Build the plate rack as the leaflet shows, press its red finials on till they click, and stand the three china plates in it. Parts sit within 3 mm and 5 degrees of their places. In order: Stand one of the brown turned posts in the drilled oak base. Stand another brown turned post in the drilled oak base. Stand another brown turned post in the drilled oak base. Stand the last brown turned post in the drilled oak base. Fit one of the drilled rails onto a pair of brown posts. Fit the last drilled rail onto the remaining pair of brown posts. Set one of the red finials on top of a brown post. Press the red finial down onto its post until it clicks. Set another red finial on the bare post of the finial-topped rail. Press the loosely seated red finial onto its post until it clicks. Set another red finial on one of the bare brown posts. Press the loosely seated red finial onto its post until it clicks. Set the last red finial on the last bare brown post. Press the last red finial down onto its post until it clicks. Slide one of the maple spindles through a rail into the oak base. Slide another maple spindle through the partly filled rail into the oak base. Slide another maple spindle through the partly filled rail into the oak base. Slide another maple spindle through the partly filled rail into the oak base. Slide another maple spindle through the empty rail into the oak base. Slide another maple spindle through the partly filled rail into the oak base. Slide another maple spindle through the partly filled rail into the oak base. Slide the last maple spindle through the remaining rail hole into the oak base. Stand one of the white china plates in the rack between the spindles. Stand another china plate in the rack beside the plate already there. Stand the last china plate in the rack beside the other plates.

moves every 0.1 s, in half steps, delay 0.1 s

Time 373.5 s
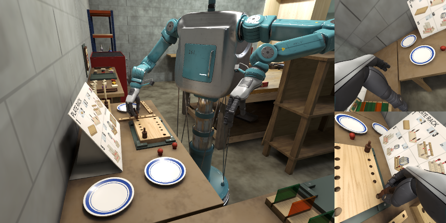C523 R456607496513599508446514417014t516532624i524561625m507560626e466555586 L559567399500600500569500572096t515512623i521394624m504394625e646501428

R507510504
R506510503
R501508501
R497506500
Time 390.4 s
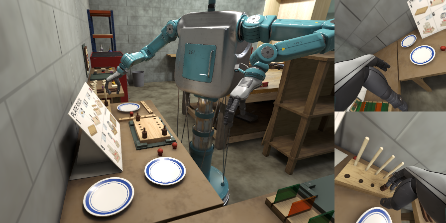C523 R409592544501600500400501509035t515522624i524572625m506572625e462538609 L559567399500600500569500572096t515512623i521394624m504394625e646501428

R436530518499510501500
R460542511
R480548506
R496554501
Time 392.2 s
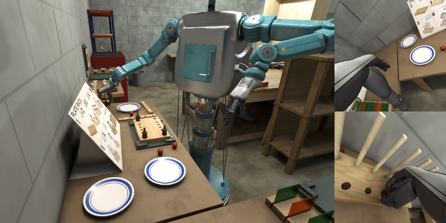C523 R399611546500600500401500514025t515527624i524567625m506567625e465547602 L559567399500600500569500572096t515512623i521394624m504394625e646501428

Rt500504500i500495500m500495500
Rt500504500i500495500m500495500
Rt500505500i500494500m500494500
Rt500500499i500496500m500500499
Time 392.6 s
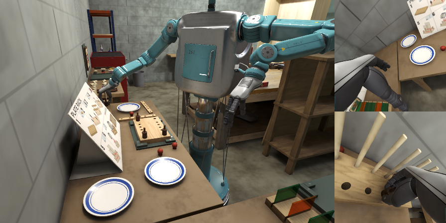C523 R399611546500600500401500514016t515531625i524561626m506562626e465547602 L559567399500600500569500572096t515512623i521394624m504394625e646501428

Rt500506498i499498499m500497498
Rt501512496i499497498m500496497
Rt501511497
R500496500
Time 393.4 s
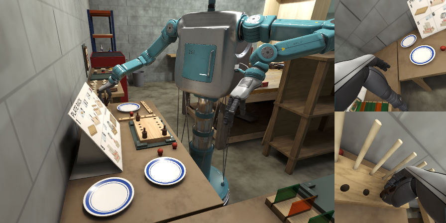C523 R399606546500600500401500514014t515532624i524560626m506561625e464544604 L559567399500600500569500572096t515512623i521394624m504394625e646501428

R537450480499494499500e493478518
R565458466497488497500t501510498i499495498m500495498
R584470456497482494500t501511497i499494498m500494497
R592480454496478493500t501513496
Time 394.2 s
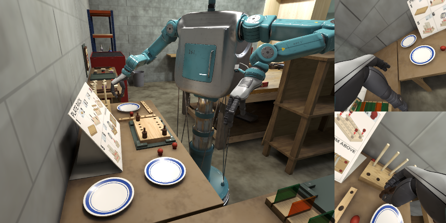C523 R431593530506600496401506488013t515533624i524560625m506561625e466544607 L559567399500600500569500572096t515512623i521394624m504394625e646501428

R596490449497470492500e506520480
R596492449499470490500
R595494448499472490500
R595498448497474492500
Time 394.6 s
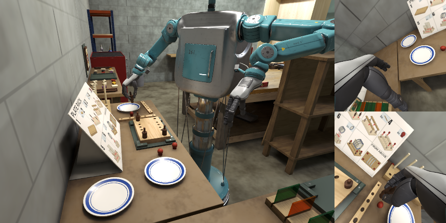C523 R452591519513599497407512466013t515533624i524560626m506561625e468550601 L559567399500600500569500572096t515512623i521394624m504394625e646501428

R595510451497476492500
R592522454499478493500
R578540459500486494500
R559556466500494497500e531528472
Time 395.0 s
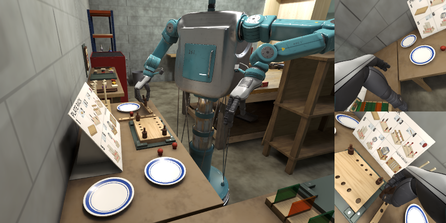C523 R472594508519598499415516450013t515533624i524560626m506561625e475559592 L559567399500600500569500572096t515512623i521394624m504394625e646501428

R535554482e523516489
R514542494499498499500
R503526500
hold
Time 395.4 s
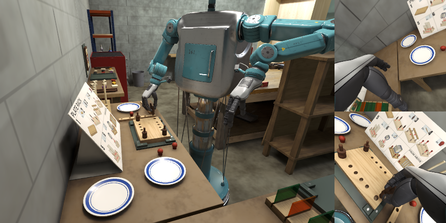C523 R479605505520598499416517449013t515533624i524560626m506561625e478561591 L559567399500600500569500572096t515512623i521394624m504394625e646501428

hold
hold
R501502501
R504506501499500501500
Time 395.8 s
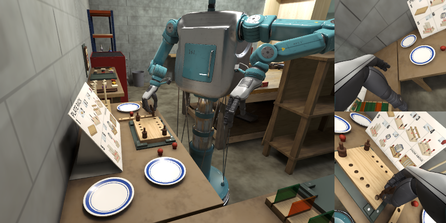C523 R479605505520598499416516448013t515533624i524560626m506561625e478561591 L559567399500600500569500572096t515512623i521394624m504394625e646501428

R506508500
R507508499499500501500
R507508499
R508510500497500500500
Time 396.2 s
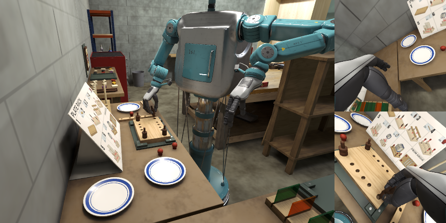C523 R480607505519598498416515448013t515533624i524560626m506561625e479562591 L559567399500600500569500572096t515512623i521394624m504394625e646501428

R507510499
R503508500
R503508500
R500506500
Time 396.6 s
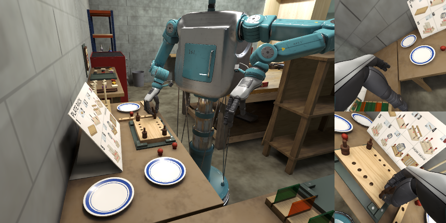C523 R481609505519598497416515448013t515533624i524560626m506561625e480562592 L559567399500600500569500572096t515512623i521394624m504394625e646501428

R497504500
R496500501501500501500
R497500500501500504500
R501500499500500511500
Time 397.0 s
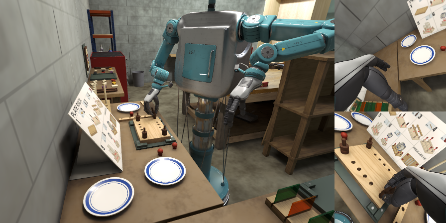C523 R480610505518598497416514448013t515533624i524560625m506561625e481562592 L559567399500600500569500572096t515512623i521394624m504394625e646501428

R508500500500500517500
R511500500500500520500
R511502500500500520500
R508504500501500516500
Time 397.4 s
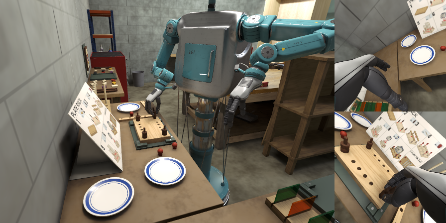C523 R482610505504600497415502448013t515533624i524560626m506561625e484564591 L559567399500600500569500572096t515512623i521394624m504394625e646501428

R506504500500500511500
R503506500500500506500
R503510500
R500512500
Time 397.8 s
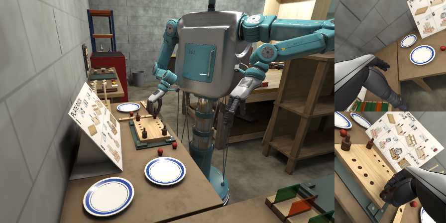C523 R483611505499600498414498448013t515533624i524560626m506561625e486565590 L559567399500600500569500572096t515512623i521394624m504394625e646501428

R500512500
R500512500
R500512500
hold
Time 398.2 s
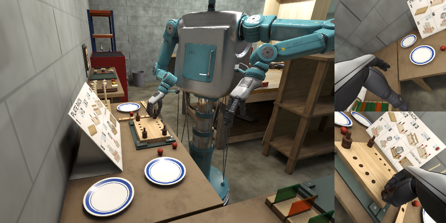C523 R482614505499600498414498448013t515533624i524560626m506561625e486565590 L559567399500600500569500572096t515512623i521394624m504394625e646501428

hold
Rt500510497i499494498
Rt500505499i500497499m500497499
Rt500499500i500501500m500501500
hold
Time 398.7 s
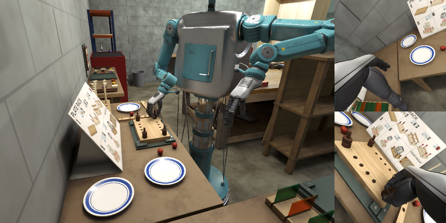C523 R482614505499600498414498448014t515532624i524560625m506561625e486565590 L559567399500600500569500572096t515512623i521394624m504394625e646501428

R500502500t500499500i499502500m500502500
Rt500498500i500502500m500502500
Rt500496500i500504500m500504500
Rt500495500i500506500m500505500
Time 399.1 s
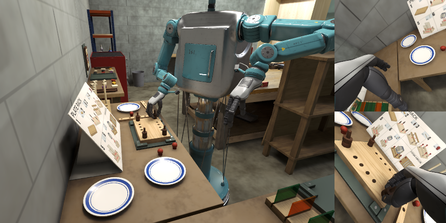C523 R482614505499600498414498448019t515530624i524563626m506564625e486565590 L559567399500600500569500572096t515512623i521394624m504394625e646501428

hold
hold
R500498500
R500480500
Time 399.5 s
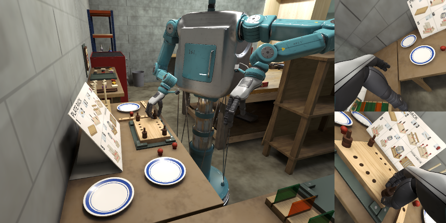C523 R482614505499600498414498448028t515525624i524569626m506568625e486565590 L559567399500600500569500572096t515512623i521394624m504394625e646501428

R500456500e489498497
R499442501500498500500e482496496
R497440503500492500500t500499500m500501500
R486452506500482500500t500496500i500503500m500503500
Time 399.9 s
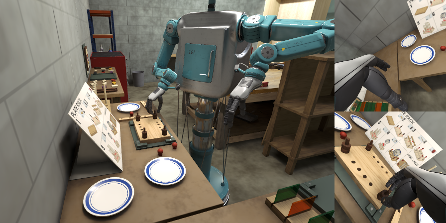C523 R482604505499600497415498447029t515525624i524569626m506569625e483564590 L559567399500600500569500572096t515512623i521394624m504394625e646501428

R473474513503472500500m500503500
R469492517503466500500
R467500518500464500500t500499500
R472502517500464500500
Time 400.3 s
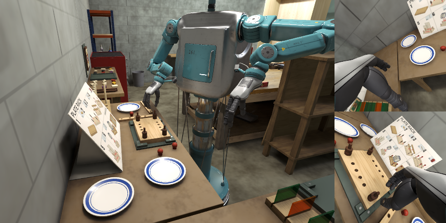C523 R477600508499600498428498430035t515522624i524572626m506572625e473556598 L559567399500600500569500572096t515512623i521394624m504394625e646501428

R473504515500464500500
R473506515500464500500
R473506515501464499500
R475506514501464499500
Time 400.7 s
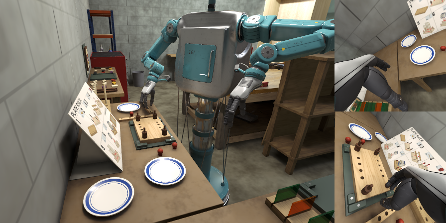C523 R471600511500600499450499413035t515522624i524572626m506572625e463544604 L559567399500600500569500572096t515512623i521394624m504394625e646501428

R476508513500464500500
R476508513500464500500
R475508514501464499500
R475508514501464499500
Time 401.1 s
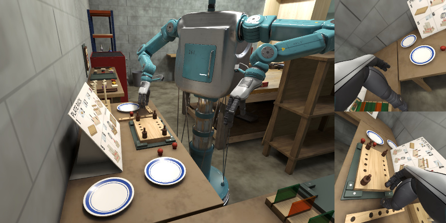C523 R466602514500600499475499403035t515522624i524572626m506572625e457533607 L559567399500600500569500572096t515512623i521394624m504394625e646501428

R475508514500464500500
R473510515500464500500
R473512515500464500500
R473516515500464500500
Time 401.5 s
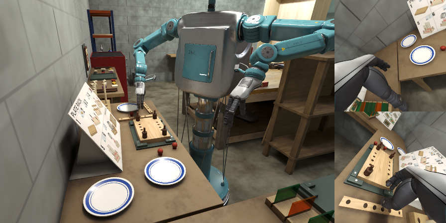C523 R460604517500600500502500400035t515522624i524572626m506572625e452526607 L559567399500600500569500572096t515512623i521394624m504394625e646501428

R473520515500464500500
R477526511500468500500
R484532507500476500500
R493524504500484500500
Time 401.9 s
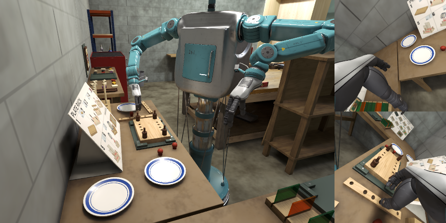C523 R455609520500600500526500404035t515522624i524572626m506572625e450525603 L559567399500600500569500572096t515512623i521394624m504394625e646501428

hold
R501502501
hold
hold
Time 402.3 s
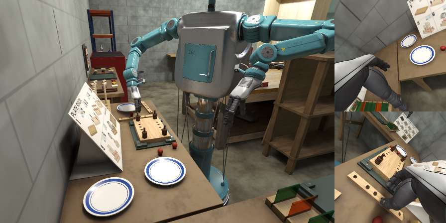C523 R454611521500600500531500405035t515522624i524572626m506572625e450525603 L559567399500600500569500572096t515512623i521394624m504394625e646501428

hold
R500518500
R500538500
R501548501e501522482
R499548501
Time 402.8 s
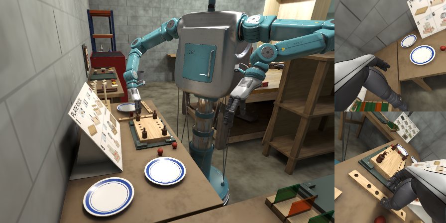C523 R454617521500600500531500405035t515522624i524572626m506572625e450529601 L559567399500600500569500572096t515512623i521394624m504394625e646501428

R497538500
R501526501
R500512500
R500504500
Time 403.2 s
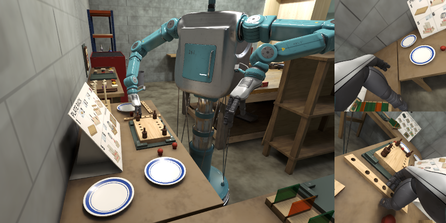C523 R454624521500600500531500405035t515522624i524572626m506572625e451532599 L559567399500600500569500572096t515512623i521394624m504394625e646501428

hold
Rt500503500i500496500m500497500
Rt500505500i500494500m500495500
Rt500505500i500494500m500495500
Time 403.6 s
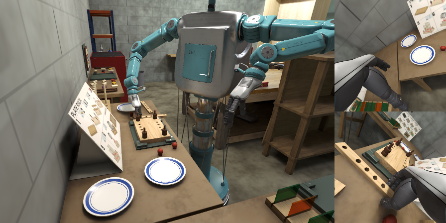C523 R454624521500600500531500405030t515524624i524569626m506569625e451532599 L559567399500600500569500572096t515512623i521394624m504394625e646501428

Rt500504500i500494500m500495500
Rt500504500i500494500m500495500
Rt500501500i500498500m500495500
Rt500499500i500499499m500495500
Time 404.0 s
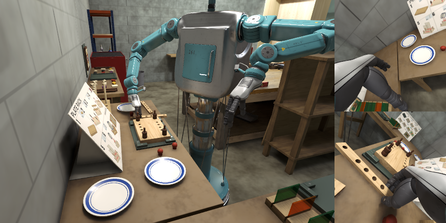C523 R454624521500600500531500405022t515527625i524564626m506563626e451532599 L559567399500600500569500572096t515512623i521394624m504394625e646501428

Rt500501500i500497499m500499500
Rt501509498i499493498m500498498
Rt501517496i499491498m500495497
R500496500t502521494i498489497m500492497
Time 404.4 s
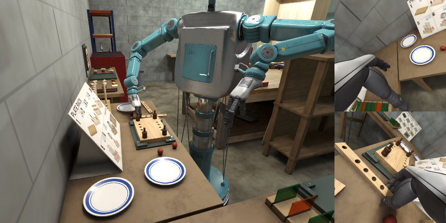C523 R454624521500600500531500405020t515527624i524563626m506562625e451532599 L559567399500600500569500572096t515512623i521394624m504394625e646501428

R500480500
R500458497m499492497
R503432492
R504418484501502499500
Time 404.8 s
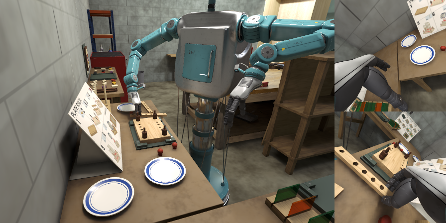C523 R454615520500600500531500405019t515528624i524563626m506561625e450527601 L559567399500600500569500572096t515512623i521394624m504394625e646501428

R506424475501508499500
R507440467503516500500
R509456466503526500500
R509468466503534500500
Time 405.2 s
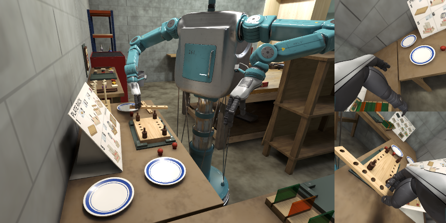C523 R456602514499600502520502402019t515528624i524563626m506561625e448524602 L559567399500600500569500572096t515512623i521394624m504394625e646501428

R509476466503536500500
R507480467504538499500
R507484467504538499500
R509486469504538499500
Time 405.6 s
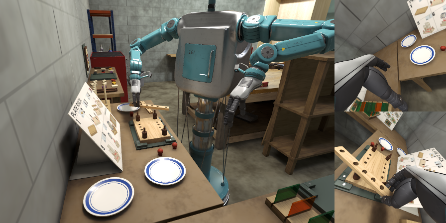C523 R457597507501600505492505400019t515528624i524563626m506561625e449529598 L559567399500600500569500572096t515512623i521394624m504394625e646501428

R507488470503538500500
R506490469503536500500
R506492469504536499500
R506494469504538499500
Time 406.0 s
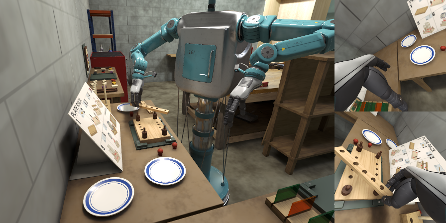C523 R459595500503600507465508407019t515528624i524563626m506561625e451537591 L559567399500600500569500572096t515512623i521394624m504394625e646501428

R507494470503538500500
R507496470503536500500e510530453
R507496470503536497500
R506496469503536497500
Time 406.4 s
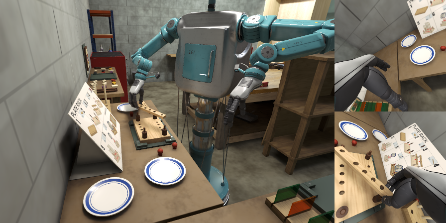C523 R460594494506599508441510420019t515528624i524563626m506561625e453544581 L559567399500600500569500572096t515512623i521394624m504394625e646501428

R507496467503536497500
R507496467503536497500
R509496466503536497500
R507498465503536497500
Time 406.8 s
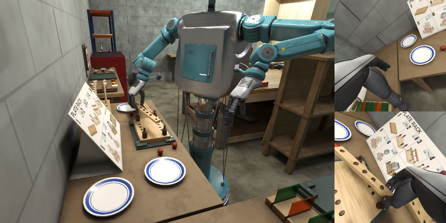C523 R462593487511599508421514440019t515528624i524563626m506561625e458550569 L559567399500600500569500572096t515512623i521394624m504394625e646501428

R506500463503536497500
R507502462503536497500
R510508456501534499500
R511518455501528499500
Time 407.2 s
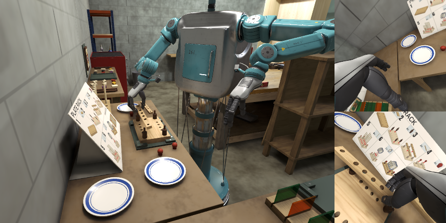C523 R464594478515599506409516463019t515528624i524563626m506561625e464554556 L559567399500600500569500572096t515512623i521394624m504394625e646501428

R509526466501516499500
R504530482
R501522493
hold
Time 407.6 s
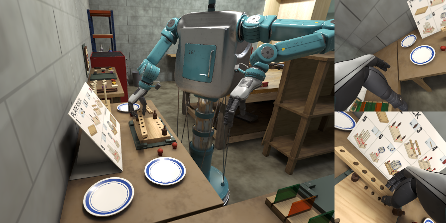C523 R465600473516598506406517470019t515528624i524563626m506561625e468555550 L559567399500600500569500572096t515512623i521394624m504394625e646501428

hold
hold
R499482507497498500500e489492508
R494468514496498499500e480490517
R487472532494496497500
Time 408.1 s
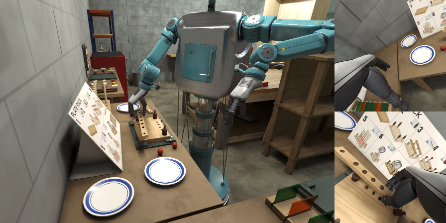C523 R465597474516599505406517469019t515528624i524563626m506561625e465554552 L559567399500600500569500572096t515512623i521394624m504394625e646501428

R481486552493494496500
R476504564493492496500
R476518564493492496500
R484526547
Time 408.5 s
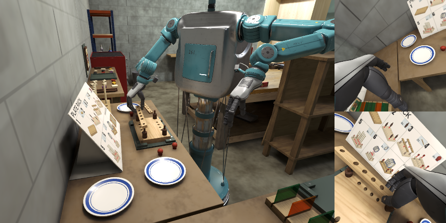C523 R460596485518598501409517464019t515528624i524563626m506561625e461553568 L559567399500600500569500572096t515512623i521394624m504394625e646501428

R491526523497498497500
R497518508
hold
hold
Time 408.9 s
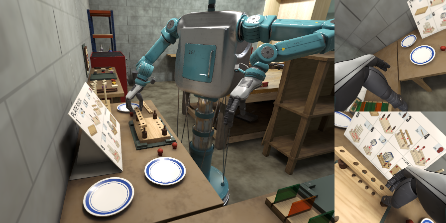C523 R459600490520598499409518462019t515528624i524563626m506561625e461553573 L559567399500600500569500572096t515512623i521394624m504394625e646501428

hold
R500502500
R500506500
R500510500
R500510500
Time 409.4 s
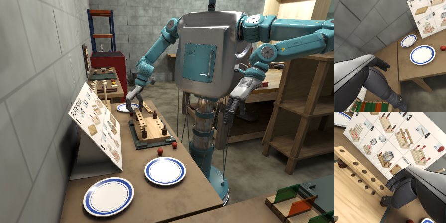C523 R459601490520598499409518462019t515528624i524563626m506561625e462554573 L559567399500600500569500572096t515512623i521394624m504394625e646501428

R501508499
R501506499
R501504501
R501502501499500501500
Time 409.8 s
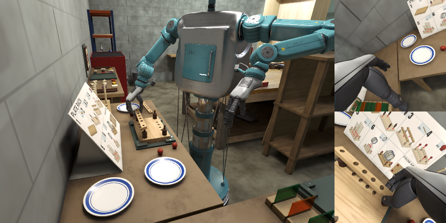C523 R459603490520598499409518462019t515528624i524563626m506561625e462554573 L559567399500600500569500572096t515512623i521394624m504394625e646501428

R503500500499500504500
R504500501496500510500
R504500501494500514500
R504500501494500514500
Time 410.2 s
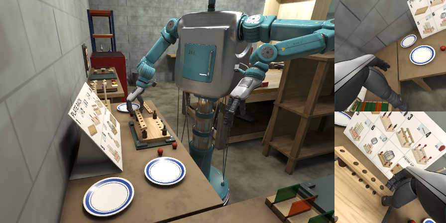C523 R460603490515599497409513461019t515528624i524563626m506561625e463555574 L559567399500600500569500572096t515512623i521394624m504394625e646501428

R504500501494500514500
R503502500496500513500
R501504501497500508500e500500500
R500506500
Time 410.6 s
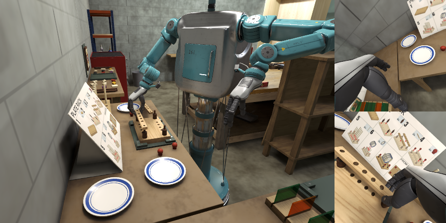C523 R460603490505600494408503461019t515528624i524563626m506561625e464556575 L559567399500600500569500572096t515512623i521394624m504394625e646501428

R499508499
R500510500
R501512501
R501512501
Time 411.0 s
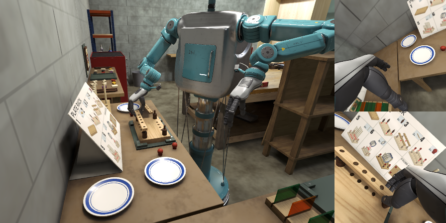C523 R460605490505600493408502461019t515528624i524563626m506561625e464556575 L559567399500600500569500572096t515512623i521394624m504394625e646501428

R500512500
R500512500
R500510500
R500506500
